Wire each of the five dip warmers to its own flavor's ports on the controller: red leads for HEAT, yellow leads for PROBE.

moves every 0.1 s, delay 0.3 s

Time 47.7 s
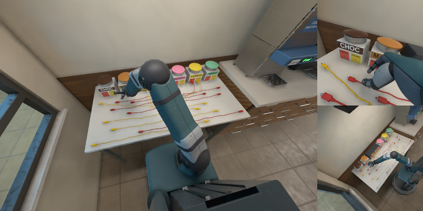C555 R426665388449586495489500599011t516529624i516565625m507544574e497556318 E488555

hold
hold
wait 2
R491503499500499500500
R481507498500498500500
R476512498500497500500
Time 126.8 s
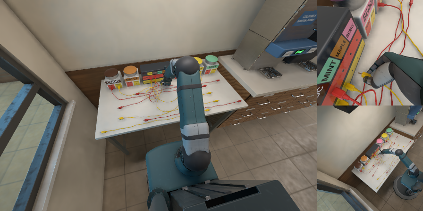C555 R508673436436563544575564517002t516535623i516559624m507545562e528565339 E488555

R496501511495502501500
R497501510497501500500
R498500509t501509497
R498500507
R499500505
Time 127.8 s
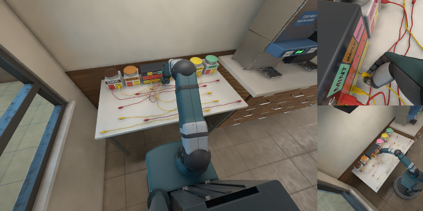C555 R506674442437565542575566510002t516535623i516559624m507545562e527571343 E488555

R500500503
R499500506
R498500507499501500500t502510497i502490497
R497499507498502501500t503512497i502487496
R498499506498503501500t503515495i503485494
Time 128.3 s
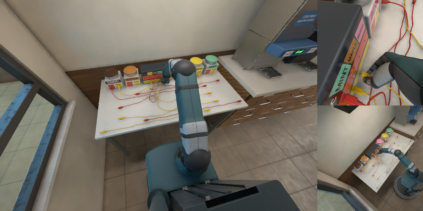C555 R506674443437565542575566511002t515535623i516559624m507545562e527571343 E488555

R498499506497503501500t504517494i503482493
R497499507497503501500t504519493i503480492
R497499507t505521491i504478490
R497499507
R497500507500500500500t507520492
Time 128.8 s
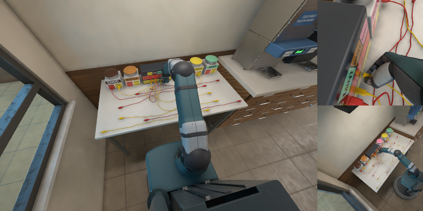C555 R505674445438566542574567505001t514536623i516559624m507545562e526574345 E488555

R497501507t508520492
R497501507
hold
hold
hold
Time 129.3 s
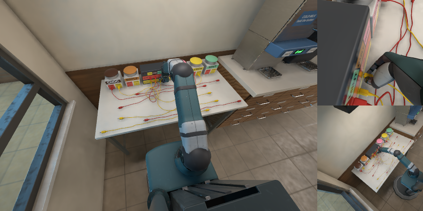C555 R505673447438567541574567502000t512537623i516559624m507545562e526576346 E488555

R498501502t504510497i502488496
R498501501t501500500i500499500
R498501500t500498500i500502500
R498501499t500497500i500503500
R499501499
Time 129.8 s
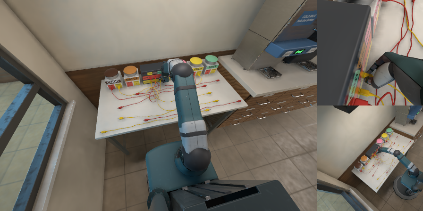C555 R505674447438567541574567503001t513537623i516560625m507545562e526576346 E488555

hold
hold
hold
R508489492501499499500
R513479484502496498500
R504474475504487495500
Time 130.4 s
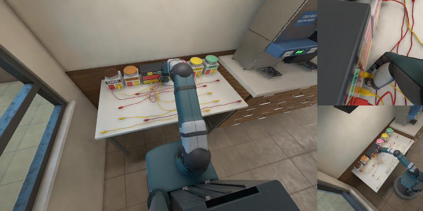C555 R505674447438567541574567503005t512534623i516563625m507545562e526575346 E488555

R489478470506478492500t501497501m500499504
R478482470507473491500t502496501m500499506
R474485471507472490500t502496501i500501500m500500506
R471488473507472490500m500500503
R469490475507473490500t501498501m500498504
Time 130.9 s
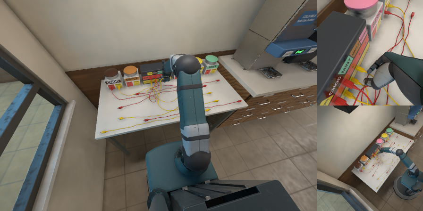C555 R504664435435569532576560525006t513532623i516564625m507544564e527562337 E488555

R467492477508473490500m500498504
R465495479508473490500
R464498482508473490500i499501501m499500502
R463500484508474490500
R461502485509474490500m500501501
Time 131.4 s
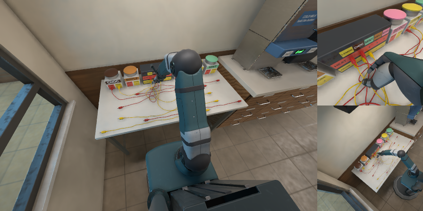C555 R489658421439578509561539569010t515529625i516565625m507542571e523552328 E488555

R460506486510474490500m500501501
R461511488510474490500m500501501
R464516489510475490500m500501501
R475523492508481492500
R486528496506488494500
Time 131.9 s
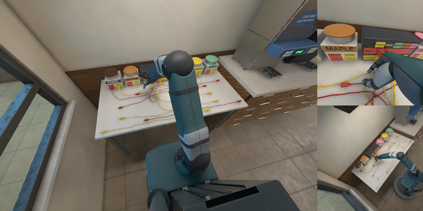C555 R470660412454589497524516596011t515528625i515566626m506543573e516552324 E488555

R494520498503494497500
R498508499
hold
hold
R500500500500500500500
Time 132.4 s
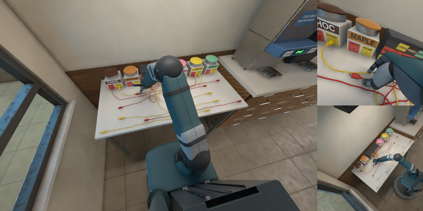C555 R462671410466594496500504600011t515528625i515566626m506543574e509558328 E488555

hold
hold
R487506499501497500500
R475513499502495500500
R479519499502496500500
R490521500
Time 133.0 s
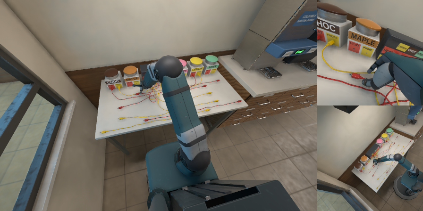C555 R461671410466594496500504600011t515528625i515566626m506543574e509558328 E488555

R497513500
hold
R499503498
hold
Rt500506500i501494500
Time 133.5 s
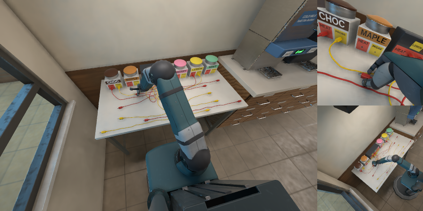C555 R454679410466594497495502600011t515528625i515565626m506543574e504564331 E488555

hold
Rt500506500i501494500
Rt500506500i501493500
Rt500501500i500493500
Rt501508498i501491498
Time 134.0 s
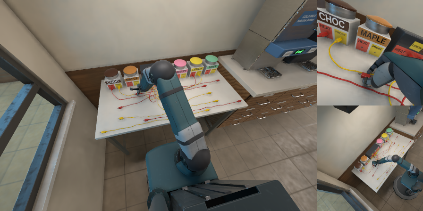C555 R454679410465594497495501600005t515533625i516562626m506543574e504564332 E488555

Rt502519494i503480493m500500497
Rt503529489i505472487
Rt503530487i506470486m500500497
Rm500500497
Rm500500497
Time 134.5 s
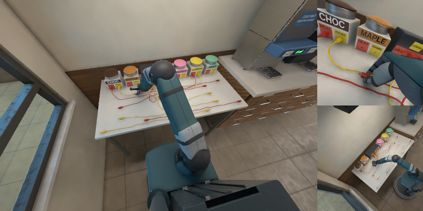C555 R454679410465594497495501600001t515535625i515559627m506544572e504564331 E488555

Rm500500497
Rm500500497
hold
R500502498m500500497
R501492498498501500500
R503480499497503501500m500500497
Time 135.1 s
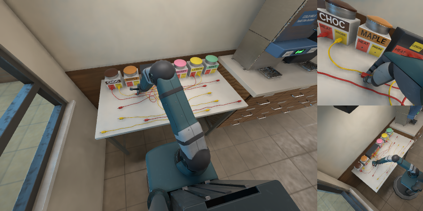C555 R453679410465594497495501600000t515536625i516559626m507544567e504564332 E488555

R512469502495509503500
R524467503491515505500
R534474505489520507500m500501499
R540484506488523507500
R543490506488524507500
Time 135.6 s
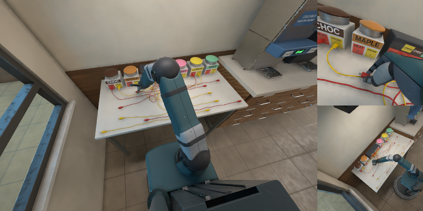C555 R457669410462592495504507600000t515536625i516559626m507544564e507559329 E488555

R544491506489524507500
R544492505489525507500
R544494505489525507500
R544494506490525506500
R544493506490525506500
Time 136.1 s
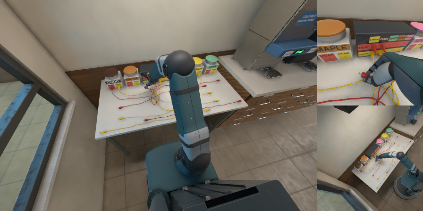C555 R478661413447585496542530585001t515536625i516558626m507545563e517552325 E488555

R543493505491526506500
R542495506491526506500
R540498511491525505500
R535501517491524505500
R521506522493518504500
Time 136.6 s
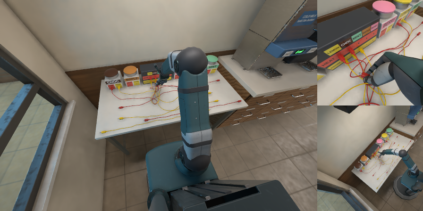C555 R500658416438578510571550550000t515536625i516559626m507545563e525549325 E488555

R506510523496510502500
R500509517498504501500
R500504508
R500501502500501500500
hold
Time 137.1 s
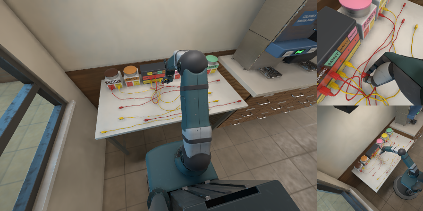C555 R510660426437575520578560519001t515536625i516559626m507545563e530555331 E488555

hold
hold
R501499500
hold
hold
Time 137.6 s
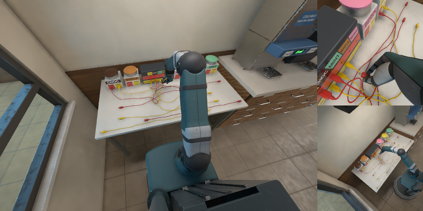C555 R510661427437575521578560517001t515536625i516559626m507545563e529557333 E488555

hold
hold
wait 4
R498500509498501500500
R495500519495504500500
R493502527492505501500
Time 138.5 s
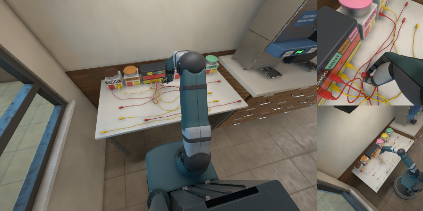C555 R510661427437575521578560518001t515536625i516559626m507545563e529557333 E488555

R493501530492506500500
R494500525494504500500
R496500519497502500500
R497500512
R498500508
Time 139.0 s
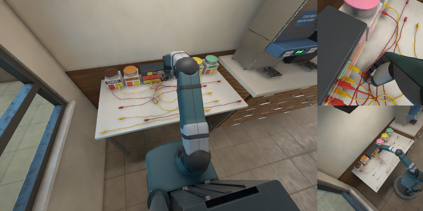C555 R508661437438577517578562506001t515536625i516558626m507545563e528568342 E488555

R499500506
R500500504
hold
hold
R499500501
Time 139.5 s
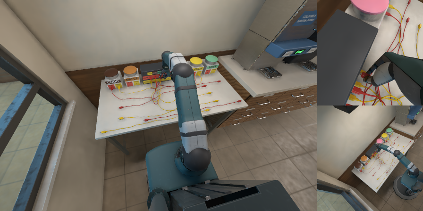C555 R506661444438577516578562503001t515536625i516558626m507545563e527577347 E488555

hold
R500500501501501500500
R499500502501502500500
R498500503500503501500
R498500504499503501500
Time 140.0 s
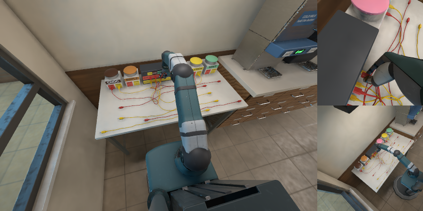C555 R506661444438577516578562503000t514536625i516559626m507545563e527577347 E488555

R498500505499503500500
R497499507498503500500
R497500507497503500500
R497499507498503500500t508527488
R497499507499502500500
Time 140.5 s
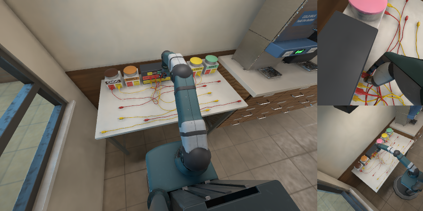C555 R506661445439577519578562499000t513537625i516559626m507545563e526579348 E488555

R496499507
R496501507
R496501507t512525489i506470486
R497502505
R497501504
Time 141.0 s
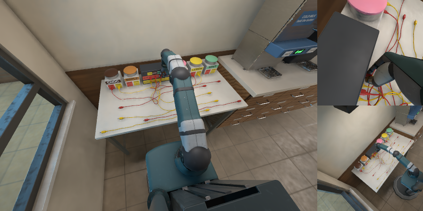C555 R506660447440578518578562493000t509539624i515560627m507545563e526584350 E488555

hold
hold
R498501502t510519493i504477491
R499501499t503507499i501492498
R499501498t500499500i500501500
